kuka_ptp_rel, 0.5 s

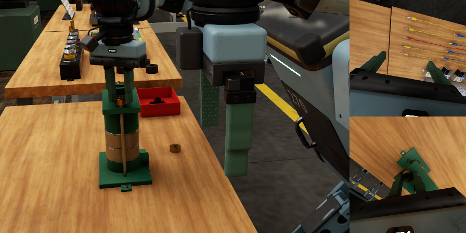R joints 142 17 -97 85 -69 91 4, 521 -44 207, -1 1 -100, 90 -44 -1, 29. L joints 20 119 30 96 121 -102 20, 419 458 327, 0 0 -100, 0 100 0, 110. Torso joints 356. Base. Camera 520 867 516, -12 -92 -37, -99 13 -1

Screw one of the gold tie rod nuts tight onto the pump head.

R: PTP_REL {A1 5.14, A2 -1.25, A3 -7.23, A4 -0.17, A5 5.48, A6 -4.56, A7 62.11}
R: GRIP(22.5)
L: PTP_REL {A1 0.05, A2 0.11, A3 0.08, A4 -0.15, A5 0.08, A6 -0.10, A7 -0.04}
SET_torso({t1 -1.1})
